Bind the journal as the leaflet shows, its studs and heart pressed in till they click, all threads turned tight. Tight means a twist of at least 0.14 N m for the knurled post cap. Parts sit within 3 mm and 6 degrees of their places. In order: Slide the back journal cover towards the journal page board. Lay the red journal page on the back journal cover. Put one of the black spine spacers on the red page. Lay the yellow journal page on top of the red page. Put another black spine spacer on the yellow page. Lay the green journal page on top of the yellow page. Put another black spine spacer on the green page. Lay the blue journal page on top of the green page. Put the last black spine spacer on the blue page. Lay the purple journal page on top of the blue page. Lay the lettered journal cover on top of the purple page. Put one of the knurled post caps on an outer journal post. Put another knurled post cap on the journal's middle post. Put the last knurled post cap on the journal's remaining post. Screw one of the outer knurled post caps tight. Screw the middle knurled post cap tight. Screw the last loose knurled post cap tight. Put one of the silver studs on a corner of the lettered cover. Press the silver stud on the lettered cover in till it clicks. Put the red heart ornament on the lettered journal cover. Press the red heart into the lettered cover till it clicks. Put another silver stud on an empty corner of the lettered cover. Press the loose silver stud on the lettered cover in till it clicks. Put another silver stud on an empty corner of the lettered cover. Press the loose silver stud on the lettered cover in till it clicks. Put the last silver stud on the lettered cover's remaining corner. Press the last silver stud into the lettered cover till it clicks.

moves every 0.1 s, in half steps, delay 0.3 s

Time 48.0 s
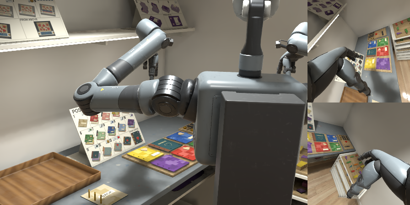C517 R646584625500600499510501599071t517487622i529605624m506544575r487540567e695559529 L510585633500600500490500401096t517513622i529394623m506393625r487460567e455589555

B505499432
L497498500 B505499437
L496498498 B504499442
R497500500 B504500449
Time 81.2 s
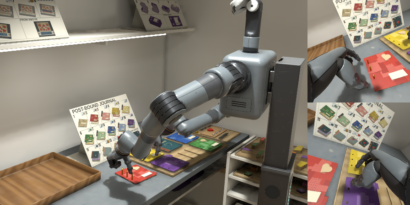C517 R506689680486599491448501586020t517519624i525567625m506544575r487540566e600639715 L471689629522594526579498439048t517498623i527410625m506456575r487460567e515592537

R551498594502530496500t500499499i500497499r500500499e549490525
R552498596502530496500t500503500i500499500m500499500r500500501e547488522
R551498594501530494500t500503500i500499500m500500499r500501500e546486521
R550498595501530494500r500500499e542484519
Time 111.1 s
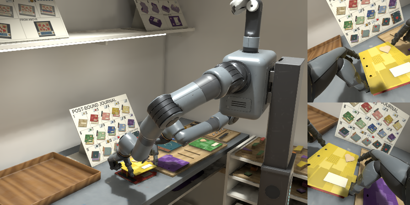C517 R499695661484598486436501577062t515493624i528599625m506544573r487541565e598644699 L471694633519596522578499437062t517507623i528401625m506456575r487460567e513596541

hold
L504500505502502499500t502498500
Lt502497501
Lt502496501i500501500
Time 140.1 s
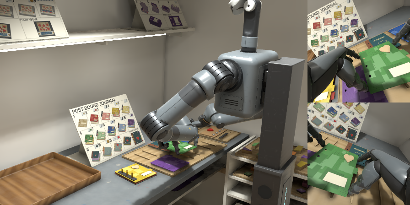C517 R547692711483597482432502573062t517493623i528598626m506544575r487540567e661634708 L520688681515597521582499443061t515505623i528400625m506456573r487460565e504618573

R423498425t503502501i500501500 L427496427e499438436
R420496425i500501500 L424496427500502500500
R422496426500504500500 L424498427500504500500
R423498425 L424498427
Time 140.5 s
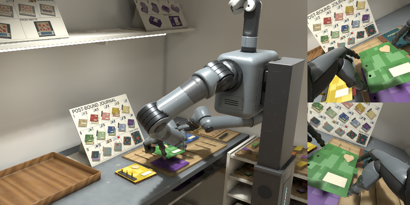C517 R530691695482597482433502574062t517492623i528598625m506544575r487540567e645644701 L504688665516597521581499442060t515505623i528400625m506456573r487460565e503605558

R425498424e412508476 L427498427
R426498426500502503500e405496507 L430498430500502500500
R437504440e415492514 L439502443
R451508455498502501500e436494496 L453508455
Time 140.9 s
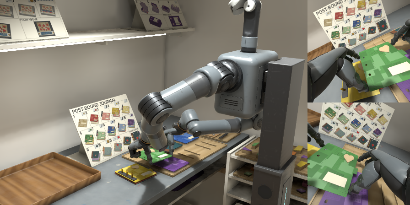C517 R514691678482597482434502575061t517493624i528599625m506544575r487540567e626649693 L488688649516597520580499440060t515505623i528401625m506456573r487460565e505594548

R470510470e462496486 L471512472
R484512482t502502501 L485512484
R494512492 L496510495
R499508498500502500500 L501508502
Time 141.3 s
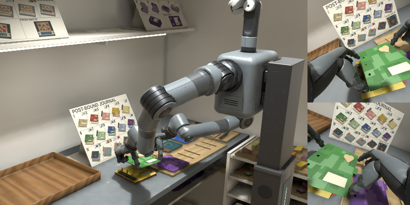C517 R503693668482597483435501576062t517493624i528599625m506544575r487540567e612647693 L477689639516597520580499440060t515505623i528401625m506456573r487460565e507589544

hold
Rt503501500
hold
Rt503500500
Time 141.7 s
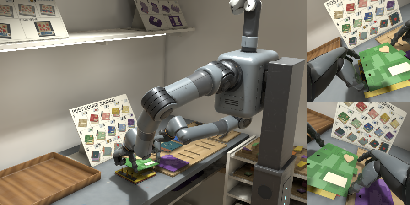C517 R502694667481597483435501576061t517494624i528599625m506544575r487540567e611647692 L476691638516597520580499440060t515505623i528401625m506456573r487460565e507590544

hold
hold
R499500498 L503502500502502499500
R496500495502502499500 L499504496
R492498486503502498500 L496506488503500498500
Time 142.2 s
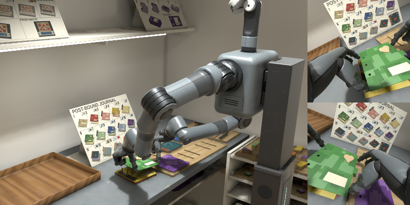C517 R502694667481597483435501576061t517493624i528599625m506544575r487540567e611647692 L476691638516597520580499440060t515505623i528401625m506456573r487460565e507590544

R490498480505502496500 L492506483506500498500
R489498478505502496500 L490510480506502498500
R490500480506502498500 L492510483505502496500
R494504485 L496510488503500498500t501502500m500500502r500500501
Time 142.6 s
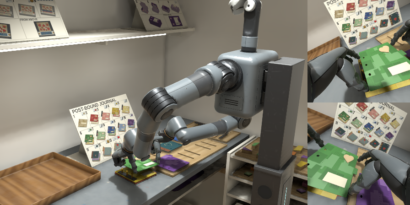C517 R501694665482597484435501576062t517493623i528599625m506544575r487540567e608647690 L475692636518596522579499439060t516505623i528401625m506456573r487460565e509591543

R497508492502500499500 L498512494t502502500i500499500
R499510498 L500512500502500499500t503500501
R500508500 L501510502t503500501
R500506500 L500506500i500501500
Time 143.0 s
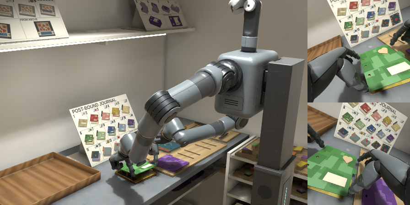C517 R499695662484598488436499577061t517494624i528599625m506544575r487540567e605646687 L473694632519595525579500438061t515506623i528401625m506456574r487460566e511594541

R500506500t502500500 L500504500t503500500i500501500
Lt503501500
Lt502500500
Rt502499500 L501500502t502500500
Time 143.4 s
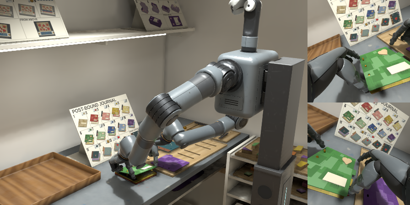C517 R499696661484598488435499576061t517494624i528599625m506544575r487540567e605646687 L473696632520595525579500438062t516507624i528401625m506456575r487460566e511595541

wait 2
R500502500500502500500 L500500500500498500500
R501504502500504500500 L500502500500496500500
R504506502500508500500t502500500 L499506498500492500500
R504508502500510500500 L500510497500490500500
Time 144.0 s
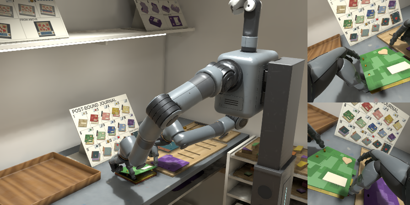C517 R499697662484598488435499576062t517493624i528599625m506544575r487540567e605646687 L473696632520595525579500438062t517507623i528401625m506456575r487460566e512595541

R501510502500508500500 L500512497500492500500
R501512502500506500500 L499512498501494502500
R501512502 L499514498
R501514502500502500500t501500500 L499514498498498501500t501499501
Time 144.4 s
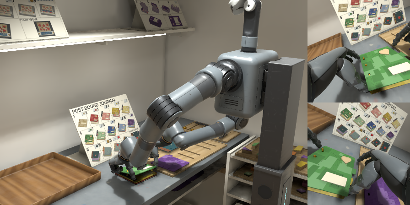C517 R500698662484598489440499580062t518493624i528599625m506544575r487540567e605646686 L473697632519595526582500442062t517507623i528401625m506456575r487460566e513598541

R500510500 L500510500
R500506500t499499499i500502500 L500506500t500501500i500498500
R505502504 L496504495
R508502507 L494502492
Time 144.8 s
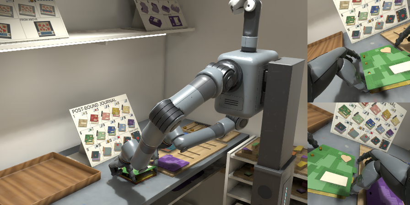C517 R500701662483598489441499581062t518493624i528599625m506544575r487540567e605646685 L473700632518595527583500444062t518507624i528401625m506456575r487460566e514600541

R509500508t499499500 L493500490t499501500
R507496510 L491498492t499501500
R506490508e504502512 L492490493t499500500
R506486505 L496484495t499500500
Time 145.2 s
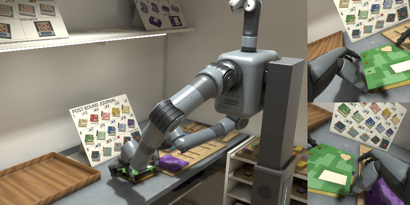C517 R501702663483598489441499581064t518492623i529601625m506544575r487540567e606647686 L472701631518595526583500444064t518508623i529399625m506456575r487460566e514600541

R504490502 L499488498
hold
R500500500
hold
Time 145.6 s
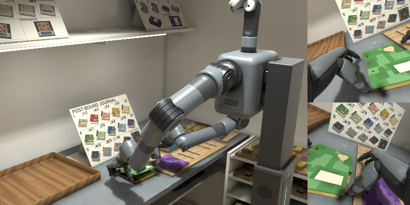C517 R502700664483598489441499581064t517492623i529601625m506544575r487540567e607647688 L470699630518595526583500444065t517509623i529399625m506456575r487460566e514599540

hold
L500492500
L500482500
L501470502
L502462503
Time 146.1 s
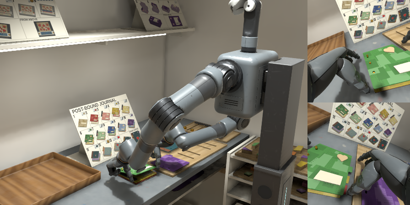C517 R503699664483598489441499581064t517492623i529601625m506544575r487540567e607647688 L470698629518595526583500444065t517509623i529399625m506456575r487460566e514598540

L508468514498504501500
L511480522494506502500e476472515
L516492528492508503500e474482522
L516502528492508503500e479492521
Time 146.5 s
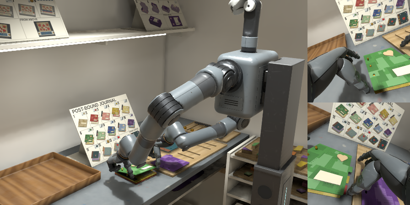C517 R503699664483598489441499581064t517492623i529601625m506544575r487540567e607647688 L471693630518595526583500444065t517509623i529399625m506456575r487460566e513593539

L513512520497506502500e484506519
L506518511498504501500e493512510
L502518503e499518506
L503522500
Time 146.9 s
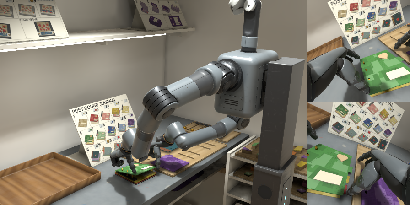C517 R503699665483598489441499581064t517492623i529601625m506544575r487540567e607647688 L474691636517596521579499439065t517509623i529399625m506456575r487460566e507589544

L504526499t500497501
L502524499
L497516500t500499500
L501512502
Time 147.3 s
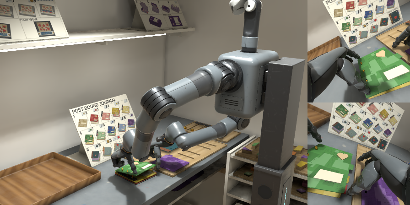C517 R503699664483598489441499581064t517492623i529601625m506544575r487540567e607647688 L475695636517597519578498438066t517510623i529399625m506456575r487460566e507593545

L502510499
L500506500
hold
hold
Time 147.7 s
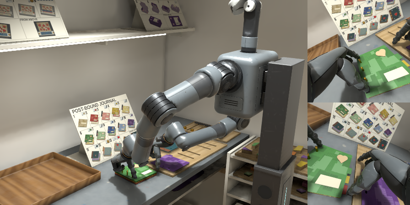C517 R503699664483598489441499581064t517492623i529601625m506544575r487540567e607647688 L475698636517597520579499438064t517508623i529399625m506456575r487460566e508596545

L500500500
hold
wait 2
R500492500 L500496500
R501484502t500505500i500496500 L500490500
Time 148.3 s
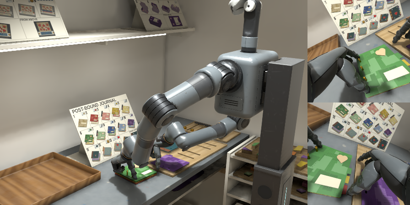C517 R503699664483598489441499581064t517492623i529601625m506544575r487540567e607647688 L474699636517597520579499438064t517508623i529399625m506456575r487460566e508596545

R504472505t500511501i499491500 L501478502
R510464510t500514500i499488500 L501468502
R524464525502498499500t500513500i499488500 L500466500
R539468541t500512500i499488500 L502468499
R555480556503498498500t500513500i499488500e557502542 L501474502
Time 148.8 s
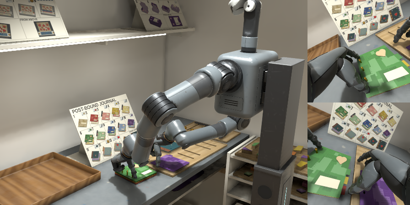C517 R503695665483598489441499581054t517499624i528594625m506544575r487540567e609647688 L474695636517597520579499438064t517508623i529399625m506456575r487460566e508593544

R565490569503498498500t500513500i499488500e569498551 L501484502
R572496576503496498500t500510500i499488500e577492549
R574498577503496498500t500507500i499488500e582488548 L500498500
R572500576505496496500t500507500i499488500e581480547
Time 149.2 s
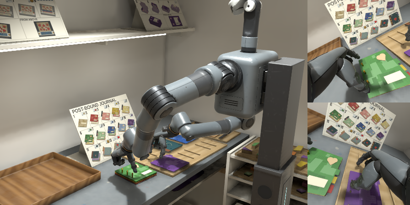C517 R512689675485598490440499580030t517515624i526579625m506544575r487540567e620648696 L474689636517597520579499438064t517508623i529399625m506456575r487460566e507588544

R572500576505496496500t500508500i500494500e579474545
R572498576503496498500t500503500e581468544
R574498577503496498500i500497500m500500499r500500499e580460542
R572498576503498498500t500501500m500499500r500500499e577452539
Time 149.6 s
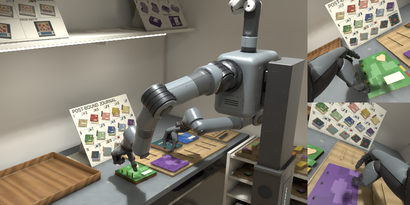C517 R528689692487599492438498578013t517525624i525564625m506544575r487540567e638644707 L474689636517597520579499438064t517508623i529399625m506456575r487460566e507587544

R572500576502498496500t500504500i500498500r500499500e575446539
R572500576503496498500t500502499i500498499r500500501e572440536
R572498576505496496500m500500499r500500499e571432534
R574498574505496496500t500502500i500501500m500501500r500501500e566426530
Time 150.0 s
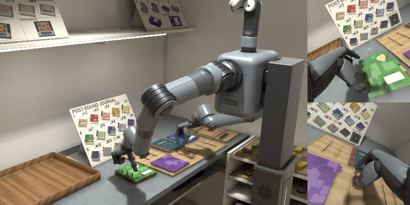C517 R544689708488599494436497577008t517527624i525561625m506544575r487540566e655634716 L474689636517597520579499438064t517508623i529399625m506456575r487460566e507588544

R572500576503496498500e561422527
R572500576503496498500r500500501e553418523
R572498576503496498500e546416521
R572500576503498498500e539418515
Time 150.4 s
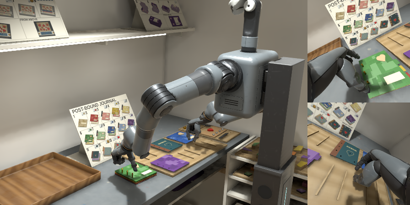C517 R560688725491600496433497574005t517530623i525560625m506544575r487540566e670618723 L474689636517597520579499438064t517508623i529399625m506456575r487460566e507588544

R572500576502498496500
R572500576504496495500
R572500576505496496500
R572500576503496498500
